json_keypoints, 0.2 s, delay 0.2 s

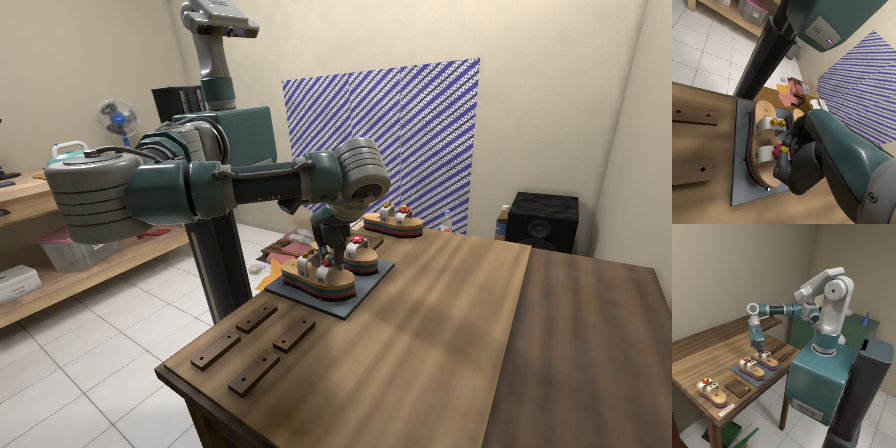R 425 -184 88, -3 4 -100, -79 61 5, 2, tips 18 34 106, 18 57 108, 7 44 68, -10 41 60, -21 41 54. Base. Camera 698 -644 390, -44 81 -39, 89 45 -9
{"arm": {"points": [429.4, -188.1, 208.2, 434.2, -190.4, 87.8, 416.8, -177.0, 88.9], "thumb": [17.7, 33.6, 106.2], "index": [18.3, 57.4, 108.3], "middle": [6.7, 43.8, 67.6], "ring": [-9.9, 40.8, 60.1], "little": [-21.4, 40.5, 54.2]}, "base": [0.0, 0.0, 0.000]}

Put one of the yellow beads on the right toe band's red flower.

{"arm": {"points": [429.1, -187.8, 218.1, 434.1, -190.2, 97.7, 416.3, -176.5, 98.8], "thumb": [17.7, 34.9, 106.1], "index": [19.1, 56.2, 107.2], "middle": [5.7, 43.8, 74.6], "ring": [-9.9, 39.9, 66.1], "little": [-21.4, 39.5, 59.2]}}
